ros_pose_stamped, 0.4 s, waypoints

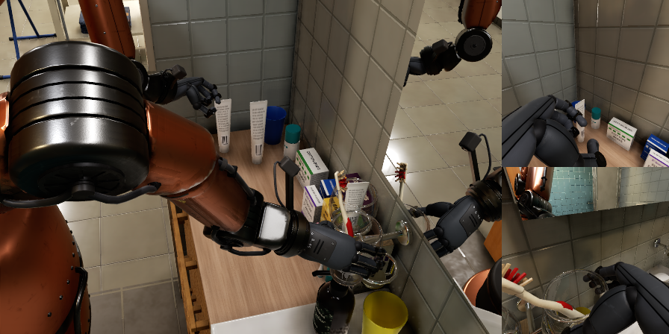R 630 -140 305, 63 47 -62, 59 -81 0, 79, tips 12 -7 104, 18 83 105, 3 85 105, -11 83 102. L 498 269 301, 68 -31 -66, -42 -91 0, 12, tips 14 -22 90, 15 -57 92, 5 -36 63, -8 -34 55. Camera 355 -568 860, 19 74 -65, 97 -24 1
right_pose: {position: {x: 0.6299, y: -0.1397, z: 0.3050}, orientation: {x: -0.855, y: -0.278, z: -0.416, w: 0.138}}
right_gripper: {position: 0.0790}
right_thumb: {thumb_x: 0.0118, thumb_y: -0.0073, thumb_z: 0.1036}
right_index: {index_x: 0.0182, index_y: 0.0834, index_z: 0.1054}
right_middle: {middle_x: 0.0029, middle_y: 0.0853, middle_z: 0.1054}
right_ring: {ring_x: -0.0108, ring_y: 0.0825, ring_z: 0.1025}
left_pose: {position: {x: 0.4975, y: 0.2692, z: 0.3007}, orientation: {x: 0.890, y: -0.198, z: 0.401, w: 0.087}}
left_gripper: {position: 0.0123}
left_thumb: {thumb_x: 0.0144, thumb_y: -0.0218, thumb_z: 0.0901}
left_index: {index_x: 0.0146, index_y: -0.0571, index_z: 0.0916}
left_middle: {middle_x: 0.0051, middle_y: -0.0364, middle_z: 0.0627}
left_ring: {ring_x: -0.0082, ring_y: -0.0338, ring_z: 0.0553}

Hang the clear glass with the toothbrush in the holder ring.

right_pose: {position: {x: 0.6864, y: -0.1201, z: 0.3017}, orientation: {x: -0.855, y: -0.273, z: -0.418, w: 0.140}}
right_gripper: {position: 0.0640}
right_thumb: {thumb_x: 0.0124, thumb_y: 0.0267, thumb_z: 0.1036}
right_index: {index_x: 0.0170, index_y: 0.0588, index_z: 0.1064}
right_middle: {middle_x: 0.0032, middle_y: 0.0714, middle_z: 0.1054}
right_ring: {ring_x: -0.0102, ring_y: 0.0750, ring_z: 0.1032}
left_pose: {position: {x: 0.4977, y: 0.2694, z: 0.3005}, orientation: {x: 0.890, y: -0.198, z: 0.401, w: 0.087}}
left_gripper: {position: 0.0121}
left_thumb: {thumb_x: 0.0142, thumb_y: -0.0221, thumb_z: 0.0904}
left_index: {index_x: 0.0147, index_y: -0.0569, index_z: 0.0917}
left_middle: {middle_x: 0.0051, middle_y: -0.0363, middle_z: 0.0620}
left_ring: {ring_x: -0.0082, ring_y: -0.0338, ring_z: 0.0554}
